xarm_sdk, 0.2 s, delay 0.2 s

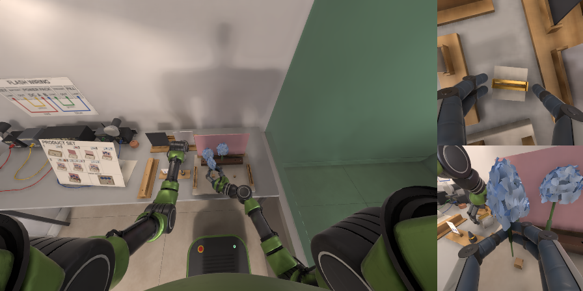R 498 9 927, 90 37 -24, 38 -92 -2, 1, tips 0 -10 144, 12 8 146, -12 9 146. L 661 221 832, 10 29 -95, 94 -35 -1, 74, tips 0 46 146, 12 -45 147, -12 -45 147. Base. Camera 107 -4 1669, 60 -4 -80, -6 -100 0
right.set_servo_cartesian([498.4, 9.1, 927.2, -175.8, -76.0, 18.4])
right.set_gripper_position(7)
right.move_thumb(0.0, -9.9, 144.2)
right.move_index(11.5, 7.5, 145.8)
right.move_middle(-11.5, 9.0, 145.6)
left.set_servo_cartesian([661.2, 220.6, 831.6, -179.4, -17.9, 69.3])
left.set_gripper_position(497)
left.move_thumb(0.0, 45.9, 145.6)
left.move_index(11.5, -44.9, 146.5)
left.move_middle(-11.5, -44.9, 146.8)
base.move(0.0, 0.0, 0.0)

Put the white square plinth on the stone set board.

right.set_servo_cartesian([498.2, 9.1, 927.3, -175.5, -76.0, 18.1])
right.set_gripper_position(0)
right.move_thumb(0.0, -1.5, 140.6)
right.move_index(11.5, -1.8, 141.4)
right.move_middle(-11.5, 0.3, 141.9)
left.set_servo_cartesian([663.3, 225.1, 814.3, -179.6, -18.0, 69.3])
left.set_gripper_position(499)
left.move_thumb(0.0, 45.3, 145.5)
left.move_index(11.5, -44.5, 146.4)
left.move_middle(-11.5, -45.2, 146.9)
base.move(0.0, -0.1, 0.0)
